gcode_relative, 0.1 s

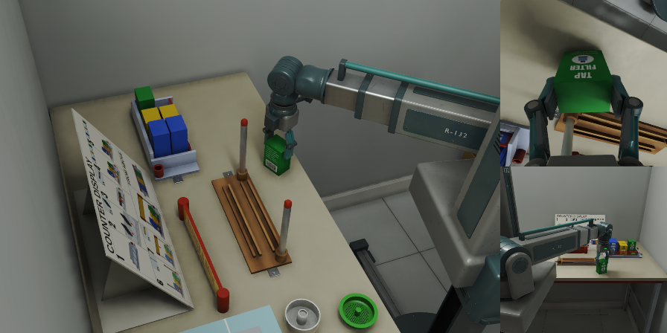R 361 486 924, 0 0 -100, -80 -60 0, 57. Base. Camera -703 764 1963, 69 -13 -71, -15 -99 4

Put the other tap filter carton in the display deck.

G91 G1 X2.8 Y4.6 Z5.8 A0.0 B0.1 C-0.5 S55.2
